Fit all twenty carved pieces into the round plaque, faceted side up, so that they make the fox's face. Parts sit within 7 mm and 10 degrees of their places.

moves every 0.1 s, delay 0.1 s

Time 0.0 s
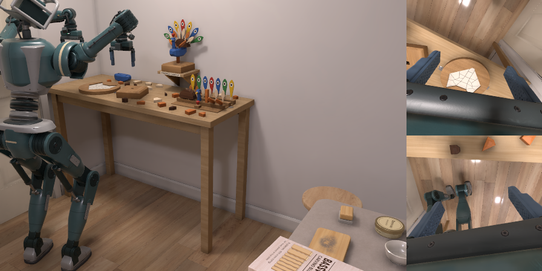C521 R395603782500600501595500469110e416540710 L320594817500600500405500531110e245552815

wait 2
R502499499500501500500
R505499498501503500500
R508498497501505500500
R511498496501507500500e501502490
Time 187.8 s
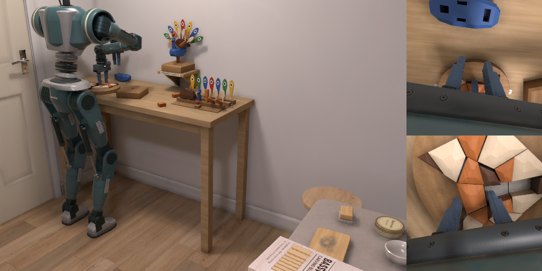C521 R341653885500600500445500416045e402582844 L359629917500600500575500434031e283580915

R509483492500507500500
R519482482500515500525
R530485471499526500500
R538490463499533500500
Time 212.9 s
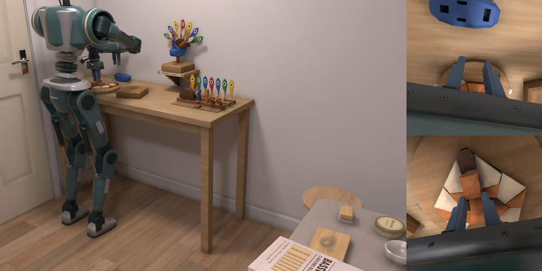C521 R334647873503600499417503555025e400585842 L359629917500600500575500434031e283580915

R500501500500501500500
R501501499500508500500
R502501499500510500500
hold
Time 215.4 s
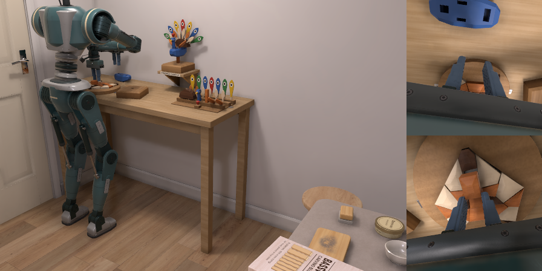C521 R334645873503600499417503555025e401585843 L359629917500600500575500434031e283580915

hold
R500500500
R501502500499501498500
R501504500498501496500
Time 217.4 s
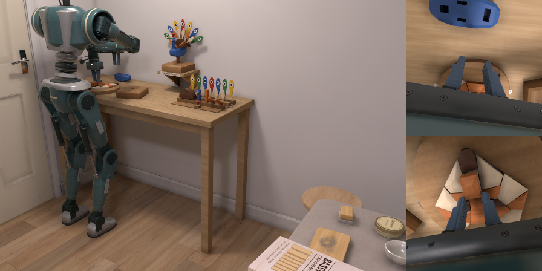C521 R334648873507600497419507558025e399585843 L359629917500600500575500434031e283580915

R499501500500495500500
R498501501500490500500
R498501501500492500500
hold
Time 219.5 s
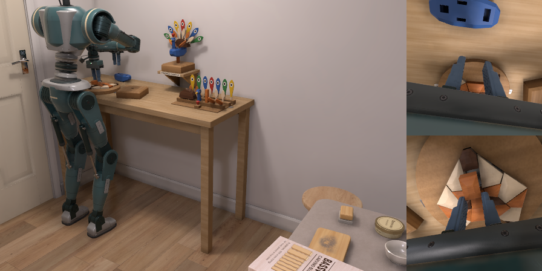C521 R334646872507600497418507556025e399584844 L359629917500600500575500434031e283580915

R500500500
hold
R499502501502499503500
R498505502503498507500
R498505501503496506500
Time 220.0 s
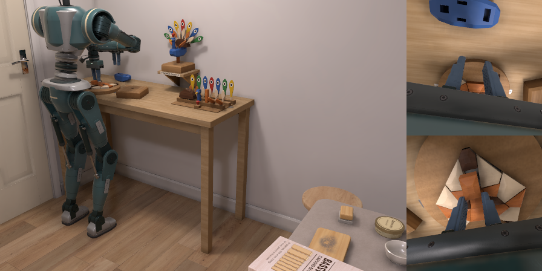C521 R334646873504600498417504556025e400584843 L359629917500600500575500434031e283580915

R499504501501494502500
hold
R499501500500499500500
R501501499500505500500
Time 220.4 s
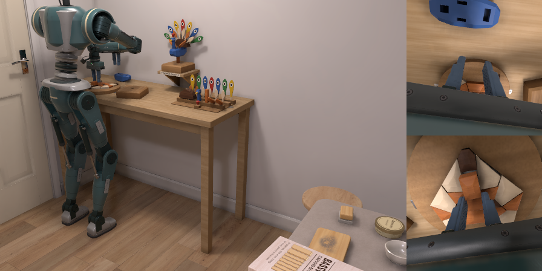C521 R334647873500600500414500551025e401585842 L359629917500600500575500434031e283580915

R502501499500510500500
R501501499500508500500
R500501500
R499501501500495500500
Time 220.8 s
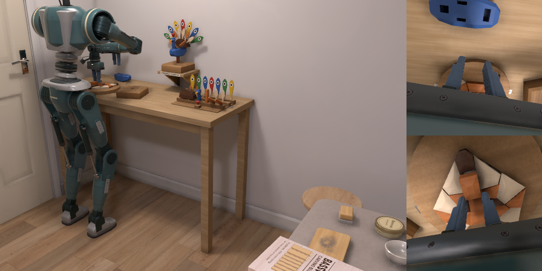C521 R334648873500600500419500559025e402586841 L359629917500600500575500434031e283580915

R499501501500490500500
R499501501500492500500
hold
R501501499500504500500
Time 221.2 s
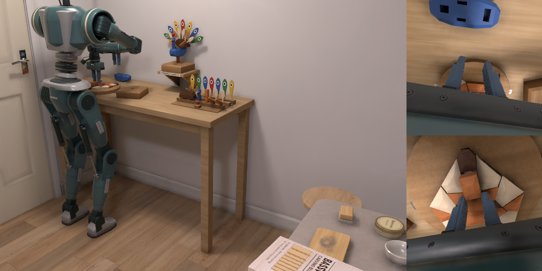C521 R334648873500600500414500551025e401586842 L359629917500600500575500434031e283580915

R502501499500510500500
R501501499500509500500
R500501500500503500500
R499501500500495500500
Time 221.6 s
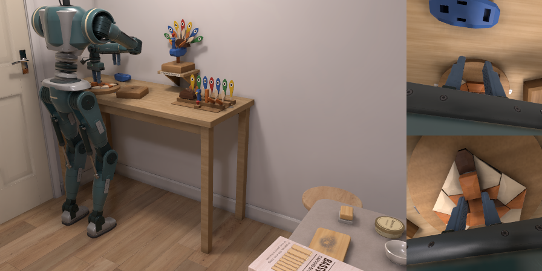C521 R334649873500600500419500559025e402587841 L359629917500600500575500434031e283580915

R499501501500490500500
R499501501500492500500
hold
R500501500500504500500
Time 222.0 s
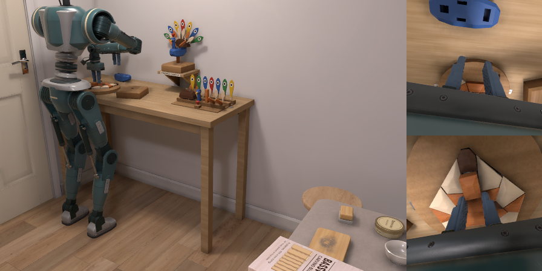C521 R334649873500600500414500551025e401586842 L359629917500600500575500434031e283580915

R501501499500510500500
R500500500500500500500
hold
hold
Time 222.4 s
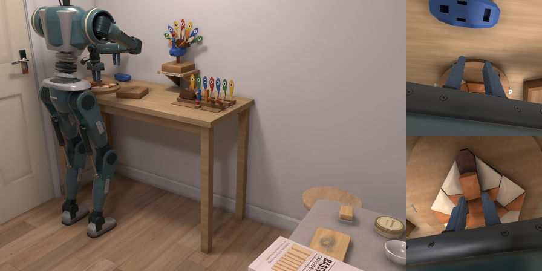C521 R334649873500600500415500553025e402587841 L359629917500600500575500434031e283580915

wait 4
R500499500498501499500
R501499500495503498500
R501499500493503495500
R500499500492502491500
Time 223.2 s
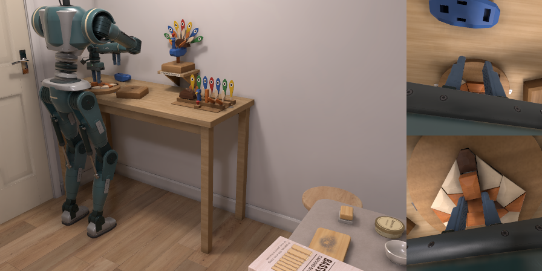C521 R334649873502600497416503554025e400586842 L359629917500600500575500434031e283580915

R499500500493500490500
R500501500496500493500
R500502500498500497500
hold
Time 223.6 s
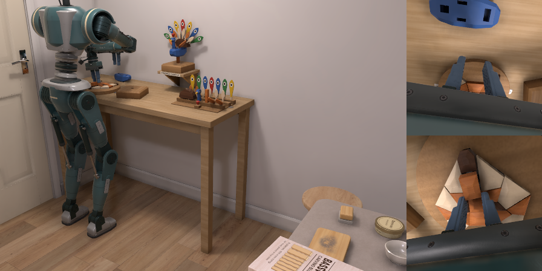C521 R334649873513598487418518554025e393585846 L359629917500600500575500434031e283580915

R499501500
R499501501
hold
R499500501501500501500
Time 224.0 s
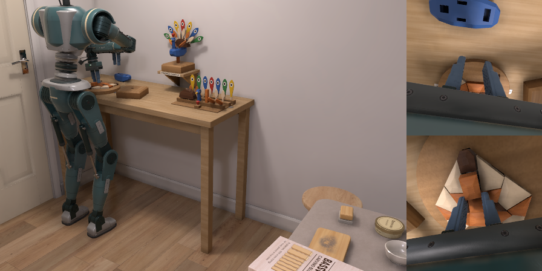C521 R334649873514598487418519554025e392585846 L359629917500600500575500434031e283580915

hold
R500500500501500502500
R500501500502500504500
R500501500504500507500
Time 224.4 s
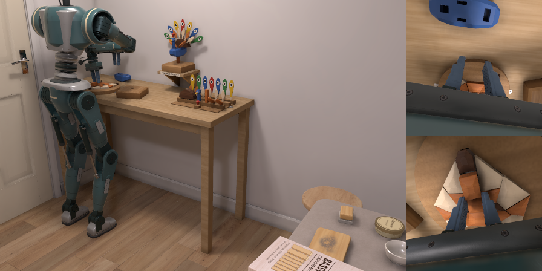C521 R333649873512598488418517554025e393585846 L359629917500600500575500434031e283580915

R501501499506500508500
R501501499506500509500
R501502499505500507500
R500503500502500504500
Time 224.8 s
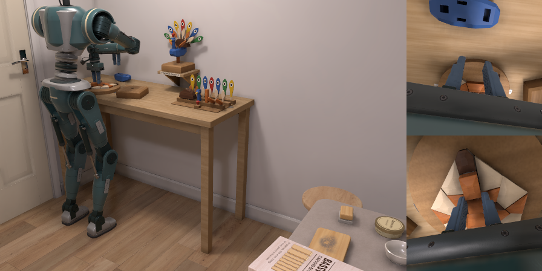C521 R334650873501600495416504555025e400587842 L359629917500600500575500434031e283580915

R500503500
hold
hold
R500500500500500500508
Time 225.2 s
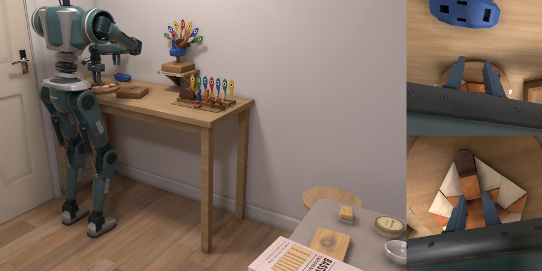C521 R334651873498600497416500555025e402588841 L359629917500600500575500434031e283580915

R500500500
hold
hold
hold
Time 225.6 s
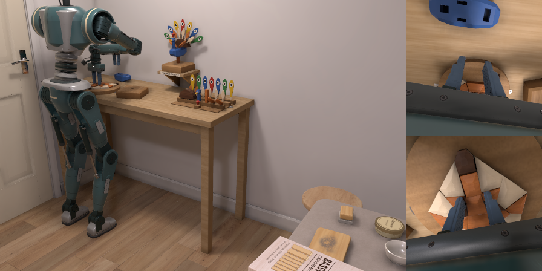C521 R334651873498600497416500555033e402588841 L359629917500600500575500434031e283580915

R500498500
R500496500
R500493500501500500500
R501490500502500499500
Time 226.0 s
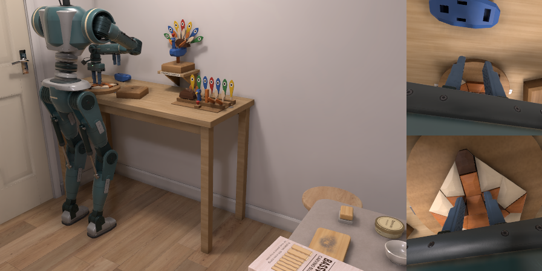C521 R334650873498600497416500555033e402587841 L359629917500600500575500434031e283580915

R501478501
R502462501501500498526
R503450501501500499500
R505445501
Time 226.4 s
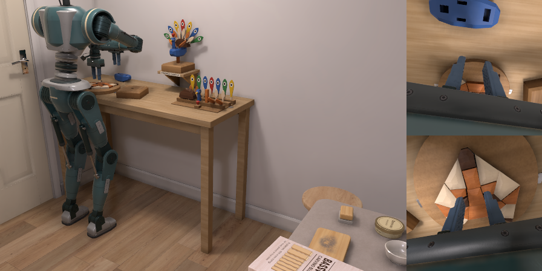C521 R334641873499600499416500555038e403583842 L359629917500600500575500434031e283580915

R509443502
R512444502500500499500
R517446503e513460503
R523449504e519455498
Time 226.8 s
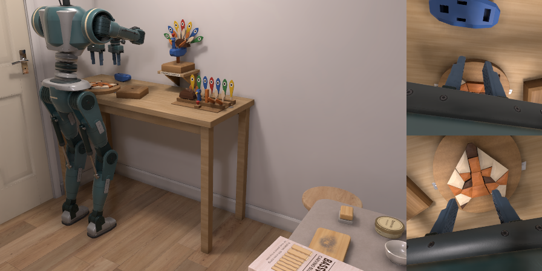C521 R338617874500600500416500555059e407572845 L359629917500600500575500434031e283580915

R530459505e524458491
R534473505e525472486
R530489504e521487486
R523504503
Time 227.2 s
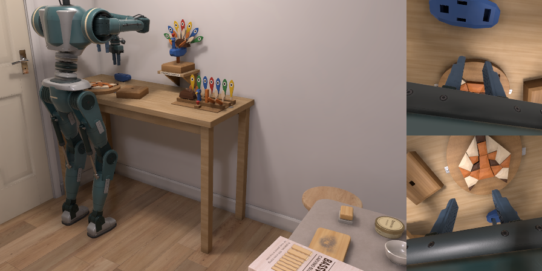C521 R349599876500600500416500555059e416555842 L359629917500600500575500434031e283580915

R514512502
R506513502
R501510501
hold
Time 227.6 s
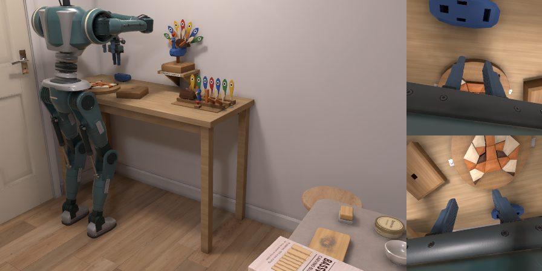C521 R356602876500600500416500555059e420556838 L359629917500600500575500434031e283580915

R500501500
hold
hold
hold
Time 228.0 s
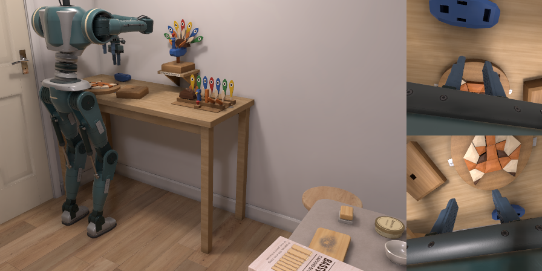C521 R356603877500600500416500555059e420557838 L359629917500600500575500434031e283580915

hold
hold
hold
hold
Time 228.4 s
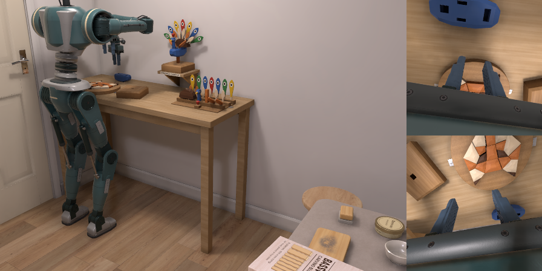C521 R356603877500600500416500555059e420557838 L359629917500600500575500434031e283580915

hold
hold
hold
hold
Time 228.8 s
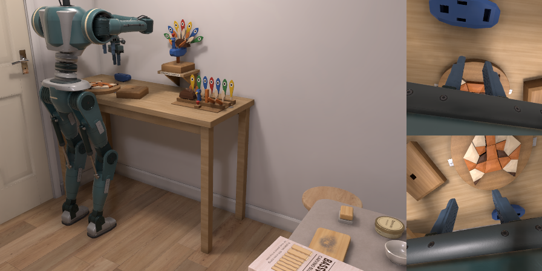C521 R356603877500600500416500555059e420557838 L359629917500600500575500434031e283580915

done
